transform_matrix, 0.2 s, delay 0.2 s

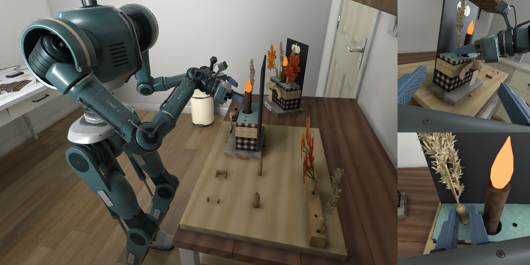R 510 93 169, 91 9 -41, 16 -98 14, 16. L 389 243 163, 58 -82 1, -82 -58 -1, 110. Base. Camera 594 -761 545, -27 82 -50, 96 27 -7
right matrix: 0.388 0.160 0.908 0.510 0.192 -0.977 0.090 0.093 0.902 0.139 -0.409 0.169; gripper: 0.016
left matrix: -0.011 -0.815 0.579 0.389 0.002 -0.579 -0.815 0.243 1.000 -0.008 0.008 0.163; gripper: 0.110
base: 0.000 0.000 0.000

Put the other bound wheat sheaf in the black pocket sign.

right matrix: 0.388 0.158 0.908 0.505 0.191 -0.978 0.088 0.092 0.902 0.140 -0.409 0.173; gripper: 0.025
left matrix: -0.012 -0.815 0.579 0.389 0.001 -0.579 -0.815 0.244 1.000 -0.009 0.008 0.164
